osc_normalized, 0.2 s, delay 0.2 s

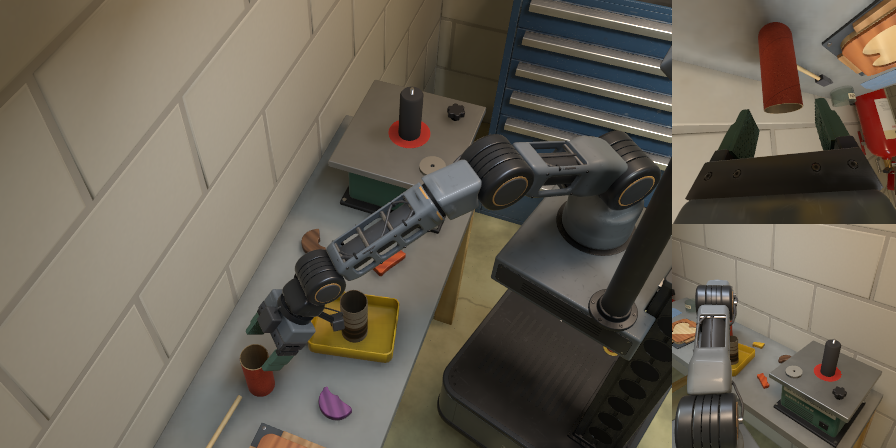R 387 644 136, 27 56 -78, -90 43 0, 70. Camera -132 1011 1287, 41 -45 -79, -77 -64 -4

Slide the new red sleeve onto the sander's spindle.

[0.028, 0.062, -0.084, 0.000, 0.000, 0.000, -0.43]
